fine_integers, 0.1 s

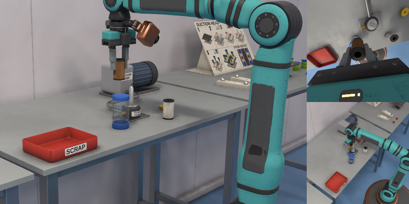R 555 144 207, 0 -1 -100, 5 -100 1, 38. Camera -866 1120 530, 76 -60 -25, -62 -79 2
55471,14415,20693,31310,772,8,3774

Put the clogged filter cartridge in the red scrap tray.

52671,20716,19895,31270,2964,-26,3110
